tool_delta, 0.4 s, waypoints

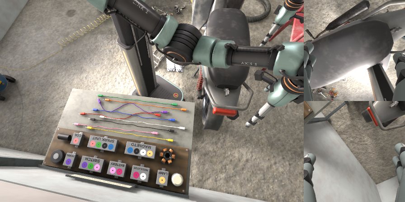R 308 517 189, 0 100 0, 65 0 76, 126, tips 0 -75 146, 12 74 147, -12 74 147. L 502 624 589, 0 100 0, -65 0 -76, 126, tips 0 75 145, 12 -74 147, -12 -74 147. Base. Camera 844, -9 91 40, 100 10 0

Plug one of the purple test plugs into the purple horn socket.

R504497501498500501496t500508500i500492500m500492500 L499501499500500500500
